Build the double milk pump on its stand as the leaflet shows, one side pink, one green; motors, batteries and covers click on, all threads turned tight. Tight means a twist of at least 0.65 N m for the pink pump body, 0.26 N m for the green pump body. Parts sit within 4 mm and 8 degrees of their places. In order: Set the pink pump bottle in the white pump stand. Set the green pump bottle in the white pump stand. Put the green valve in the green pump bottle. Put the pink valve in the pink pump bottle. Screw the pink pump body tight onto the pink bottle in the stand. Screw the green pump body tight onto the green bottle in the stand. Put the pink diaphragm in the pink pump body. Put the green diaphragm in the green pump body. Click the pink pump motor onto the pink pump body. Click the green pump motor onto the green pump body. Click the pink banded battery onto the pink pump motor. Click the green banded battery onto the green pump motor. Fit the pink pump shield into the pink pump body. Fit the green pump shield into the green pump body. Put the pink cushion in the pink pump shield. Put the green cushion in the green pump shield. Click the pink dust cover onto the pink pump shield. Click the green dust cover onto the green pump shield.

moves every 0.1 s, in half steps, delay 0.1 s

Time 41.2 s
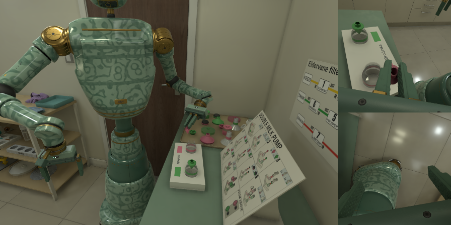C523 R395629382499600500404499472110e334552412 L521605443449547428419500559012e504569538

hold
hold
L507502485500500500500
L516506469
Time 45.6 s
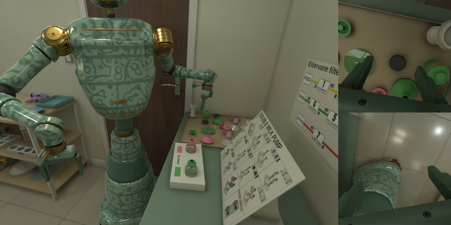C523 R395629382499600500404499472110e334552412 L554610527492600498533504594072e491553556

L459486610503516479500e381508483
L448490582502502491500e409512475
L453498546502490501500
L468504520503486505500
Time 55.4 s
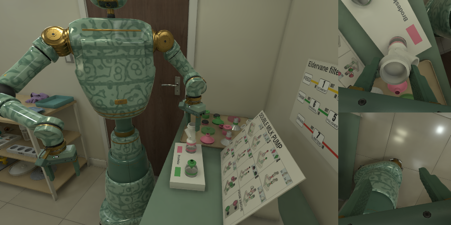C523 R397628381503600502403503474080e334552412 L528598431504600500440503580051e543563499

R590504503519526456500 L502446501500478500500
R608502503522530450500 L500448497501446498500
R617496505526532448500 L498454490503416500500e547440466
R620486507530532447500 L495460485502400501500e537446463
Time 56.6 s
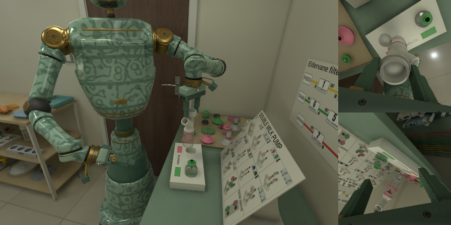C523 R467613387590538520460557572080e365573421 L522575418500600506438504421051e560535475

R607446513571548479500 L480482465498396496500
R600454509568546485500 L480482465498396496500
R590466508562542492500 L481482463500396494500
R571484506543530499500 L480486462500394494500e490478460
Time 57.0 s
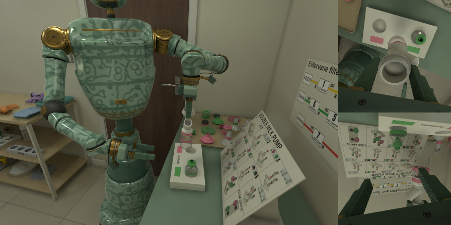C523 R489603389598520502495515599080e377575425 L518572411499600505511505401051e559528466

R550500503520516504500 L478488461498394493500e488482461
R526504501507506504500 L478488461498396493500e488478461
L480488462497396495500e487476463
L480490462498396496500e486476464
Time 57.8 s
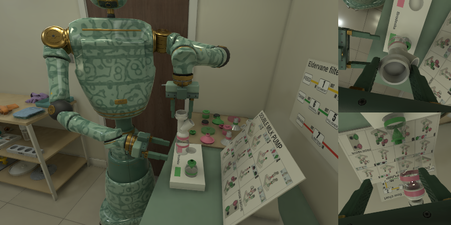C523 R498602390597522494506500600080e381574423 L510568394501600502600499510051e553519449

L488514468497402497500e484492476
L493516478496422499500
L496514489497448500500
L498508496497474500500
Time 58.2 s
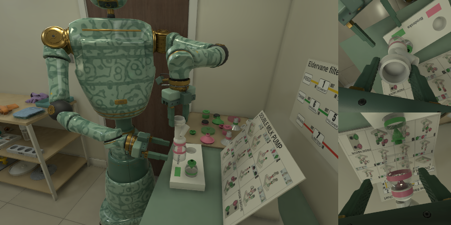C523 R498602390597522494506500600080e381574423 L508571388501600501574499567051e550518446

L500502500498492499500
hold
L499498502
hold
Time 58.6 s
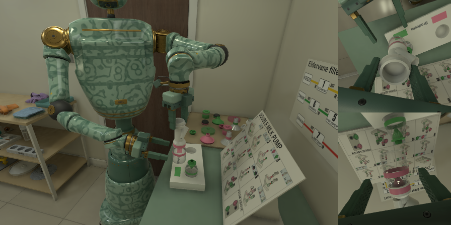C523 R498602390597522494506500600080e381574423 L508572387501600500569499572051e550518446

hold
R500498503 L499498502
hold
L499498502
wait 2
R523508501500502500500
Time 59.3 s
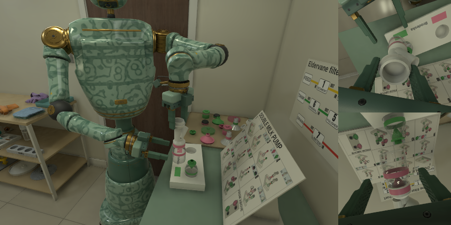C523 R498602390597522494506500600080e381574423 L507572387501600500569499572051e550518446

R545516499
R554516499501502498500 L502498501
R548514499
R538512498
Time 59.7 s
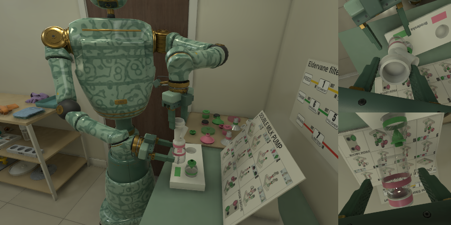C523 R507605390598521493507499600080e394574427 L508572388501600500569499572051e550518446

R530508499
R518504500
R506502500500500500500
hold
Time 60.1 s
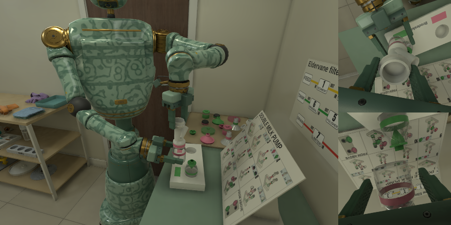C523 R513607389598521493507499600080e401572428 L507572388501600500569499572051e550518446

hold
hold
hold
R500498500500500500460
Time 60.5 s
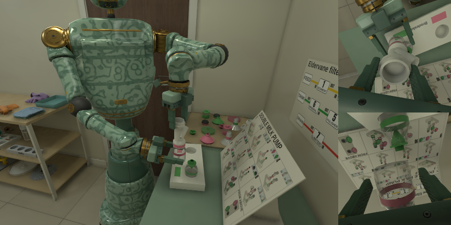C523 R513607389598521493507499600080e400572428 L507572388501600500569499572051e550518446

R500498500500500500460
R499498502500500500460
R499500502500500500490
R499500502500500500490
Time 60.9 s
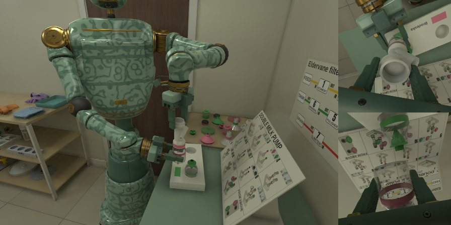C523 R513607389598521493507499600050e400572428 L507572388501600500569499572051e550518446

R500500500500500500490
hold
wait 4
L497498503500522500500
L497498503502548501500
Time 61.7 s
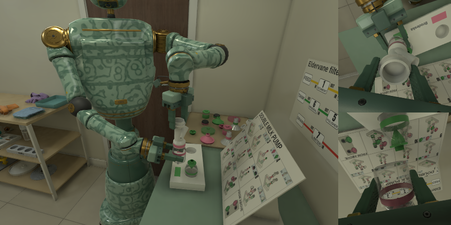C523 R513607389598520493507499600050e401572428 L507572388501600500570499571051e550518446

L498498506502574501500
L496498507500592500500
R499500502 L498500509500602500500
R499500502500500500500 L501498508502602501500e499528510
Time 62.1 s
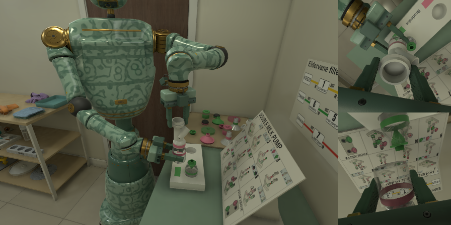C523 R513607389598521493507500600050e400572428 L507572389501600500598499520051e550522447

L502498507502602501500
L502498507500602500500
L502498507500602500500
L503498505500602503500
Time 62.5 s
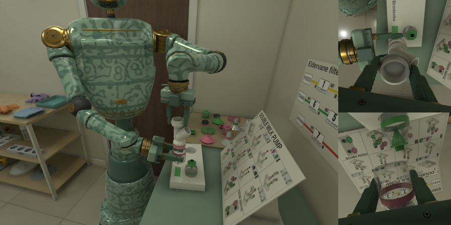C523 R513607389598521493507500600050e401572428 L507572390501600499585499447051e550527449

L505498504500602503500
L505498504499604502500e495526509
L506498502500604500500
L507498501500602500500
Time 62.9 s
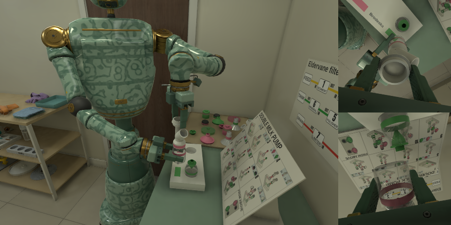C523 R513607389598521493507500600050e401571428 L509572391500600499525499403051e549532450

L506498500500602500500e492526503
L505496497499602502500
L505498497499602502500
L504496495499602502500e486526501
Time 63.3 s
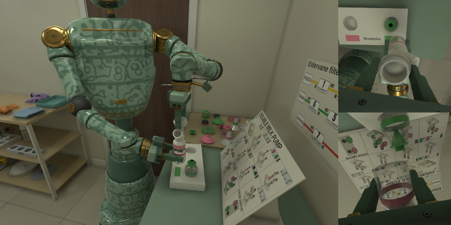C523 R513607389598521493507499600050e400572428 L510572391500600500451500413051e547537451

L502498494499602502500e486520498
L502498494499602502500e494508498
L501496493499604502500e498500496
L501498493500598503500e498500496
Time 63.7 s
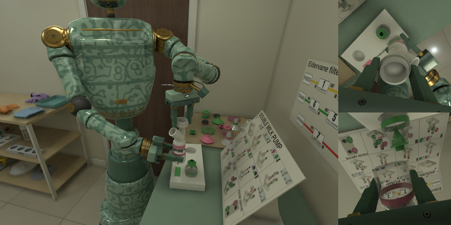C523 R513607389598521493507499600050e400572428 L511573390500600501405500470051e545539450

L500496494500576503500e500496497
L497496497499552502500
L497496497499540502500
L497498497500536503500e498500499
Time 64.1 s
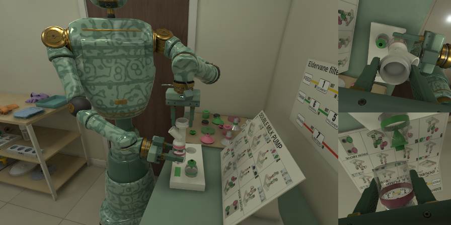C523 R512607389598521493507499600050e400572428 L511573388500600501402500521051e544539449

L497498497500536503500
L498496499500536503500e500498500
L497496500500538503500
L496496499500538503500e501496498
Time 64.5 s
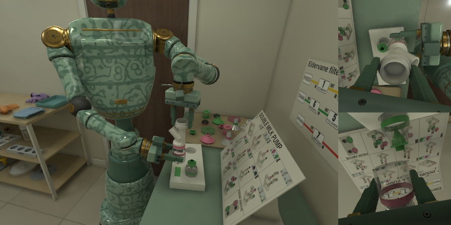C523 R512607389598521493508499600050e400572428 L511573388500600501411500546051e544539449

R500500503 L496498499500538503500
L497498497500538503500e501496498
L496498499500538503500
L496496499502538501500
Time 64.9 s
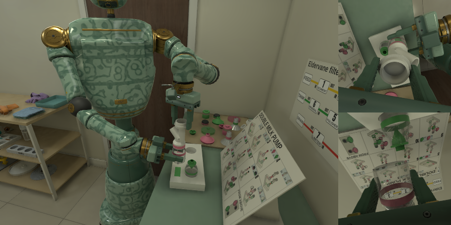C523 R512607389598520492509499600050e400572429 L510573387500600501427500568051e544539448

L496496502502532501500
L497496500502522501500
R500500500500500500500 L500500500500496500500
hold
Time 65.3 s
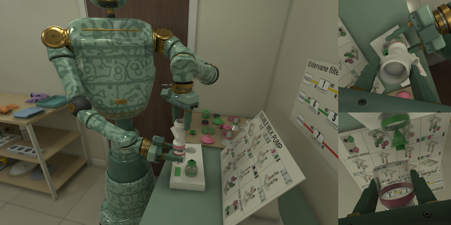C523 R512607389598520491509499600051e400572429 L510573387500600501438500579051e544539448

hold
hold
L499498502500492500500
L499498502500496500500
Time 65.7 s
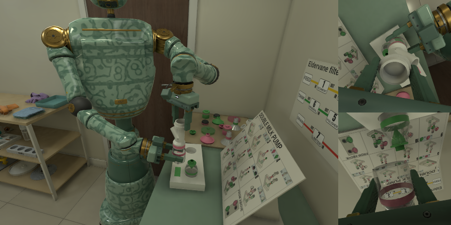C523 R512607389598520493507499600051e401572429 L510573387500600501436499577051e544539448

L498498499500510500500
L498500499500520500500
L499500502500518500500
R499498504 L497498503
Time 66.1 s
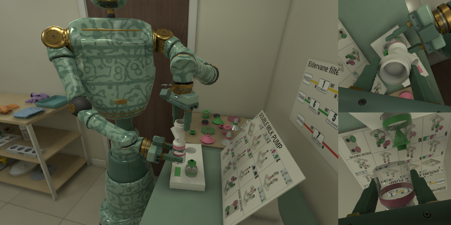C523 R512607388597520488513499599051e400573430 L510573387501600501442500581051e543539448

hold
L499498502500510500500
L500498500
hold
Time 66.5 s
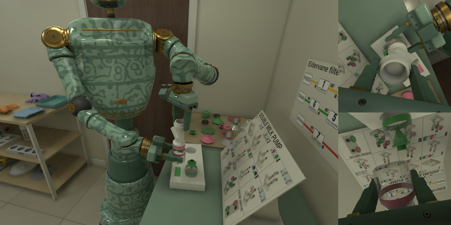C523 R512607389597520488512499599051e400573430 L510573387500600501444500583051e543540448

R499498504500494500529 L499498502500508500500
L499498502500510500500
R499498502
hold
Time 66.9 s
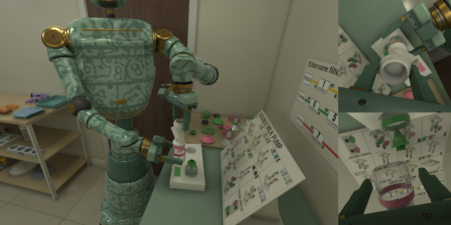C523 R512607389597520490511499599080e400573429 L510573387500600501448500585051e543540448

R497498500 L500500500500498500500
R487496502
R473494504 L500498500500498500500
R456490505
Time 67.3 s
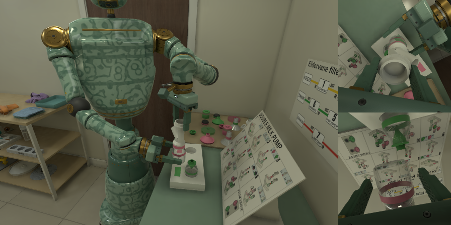C523 R510606389597520490510499599080e396573429 L510573387500600501447500585051e543540448

R441486505 L500498506500496500500
R422482505500496506500 L506500524500490500500
R410480504501490514500 L515502547500482500500
R399478501501478527500 L528512579500464500500
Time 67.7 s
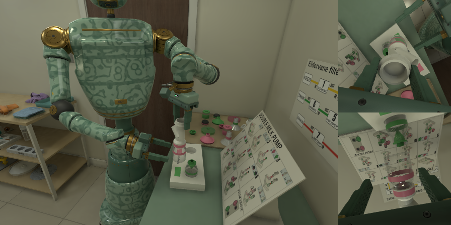C523 R494603390596526493507499600080e376572420 L512573392500600500441500580051e547539452

R390478493499470541500 L538524603500444500500
R384476482496468551500 L546532618500434500500e556500619
R380470477493468554500 L550538624500432500500
R379460473489466556500 L549542621501432498500
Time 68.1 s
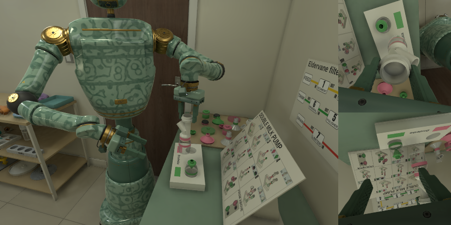C523 R470598386582557511486501599080e357553401 L521580415500600499411501546051e559539477

R378454470486464556500 L547542608503436500500
R378448467483464557500 L537534576502454501500
R378444467479462556500 L525526542502472501500
R377440466476460553500 L513514516502486501500
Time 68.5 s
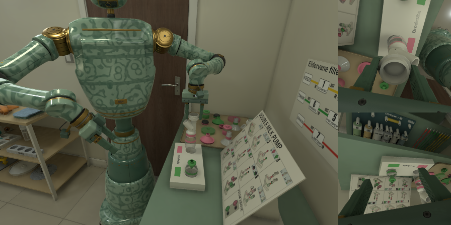C523 R443587380549585518461503592080e348532391 L529588432500600500401500512051e564531496

R378438464473460550500 L505504504
R379438466468460549500
R385442468468462544500
R413460476474470533500
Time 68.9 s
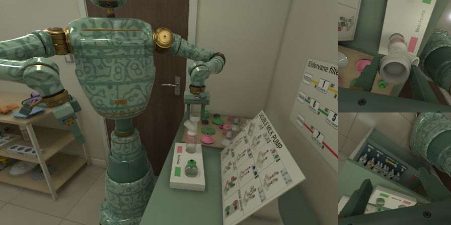C523 R418575373513599506436504577080e342514390 L530588432499600500401499510051e564531497

R443480483483480523500
R471492491492488512500
hold
hold
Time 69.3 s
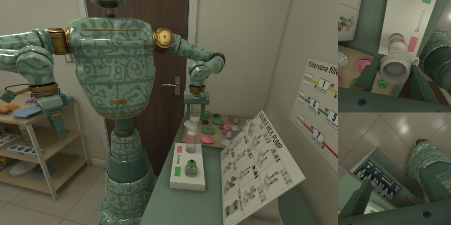C523 R410572371503600499429503570080e339511390 L530588432499600500401499510051e564531497

hold
L500504500
L498510499501502498500
L498516499
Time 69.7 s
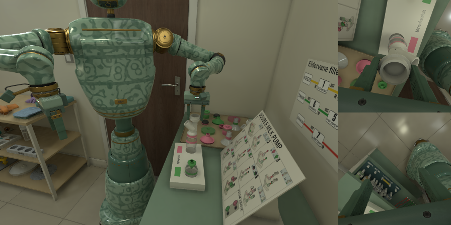C523 R410572371503600499429502570080e340511390 L529590432500600501401499511051e564532496

L501516498
L502518501
L499518502
L500518500
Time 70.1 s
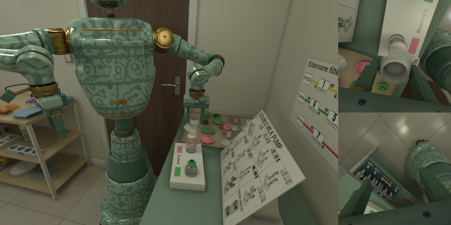C523 R410572371503600499429502570080e340511390 L530594432500600501401500511051e563534496

R498500499 L500518500
L500520500
L499520502
L499518502
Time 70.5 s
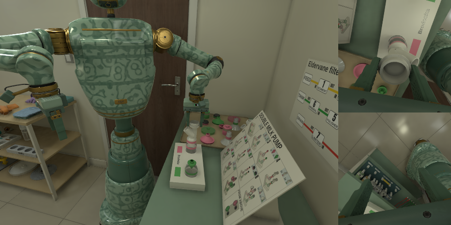C523 R410572371503600499428502570080e340511390 L530598432500600501401500511051e562536496

L499516502
L500510500
hold
hold
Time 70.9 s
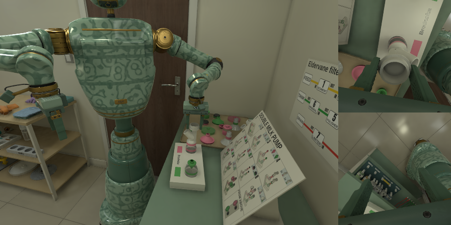C523 R410572371503600499429502570080e340511390 L529600432500600501401500511051e561537497

L502500501500500500521
hold
hold
hold
L499498502
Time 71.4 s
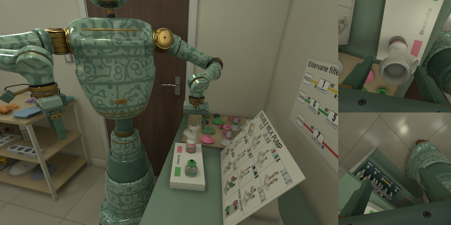C523 R410572371503600499429502570080e340511390 L530601432500600501401500511072e561537497

L499488502
L500474500500498500500
L511452499500482500500
L524436502500460500500
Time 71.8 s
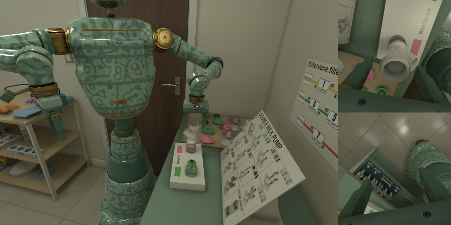C523 R410572371503600499429502570080e340511390 L530597432500600501400500509072e563534497

L554442517500434500500
L581462532501416498500
L599484545501404498500
L605502550500400500500
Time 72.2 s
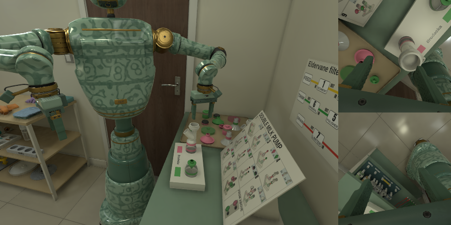C523 R410572371503600500428502570080e340511390 L543586437499600501409500458072e567516506

L608512550500398500500
L608518550501398498500
L606520551501398498500
L606522551501398498500
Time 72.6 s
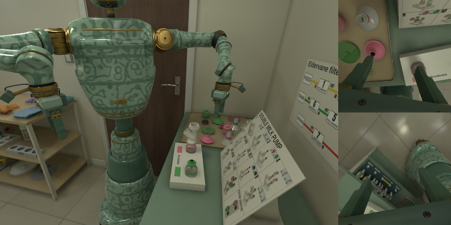C523 R410572371503600499429502570080e339511390 L566590447498600500464500407072e566499512

L605524553503398497500
L605526553503400497500
L603528551501400498500
L601530552501400498500
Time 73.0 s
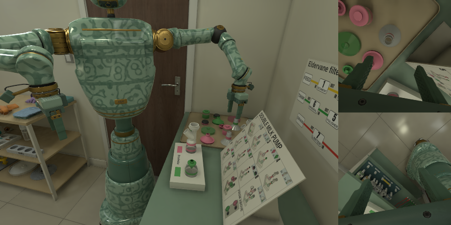C523 R410572371503600499429502570080e340511390 L589595459498600500539501408072e566498512

L599532553503400497500
L598534555503400497500
L590538555503404497500
L575540554501412498500
